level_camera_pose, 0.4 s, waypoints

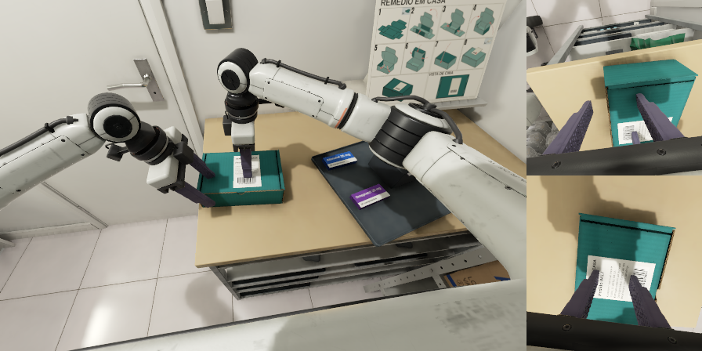R -45 427 371, 0 100 0, 6 0 -100, 52. L -141 429 293, 35 93 12, -14 -8 99, 76. Base. Head -8 52. Camera 1352, 0 79 62, 100 0 0
R489607343500600500506500400052 L465607323535593512486492599076 B500500500 E500500

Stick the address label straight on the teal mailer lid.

R489606346500600500506500400052 L463605323535593512486493599076 E499500
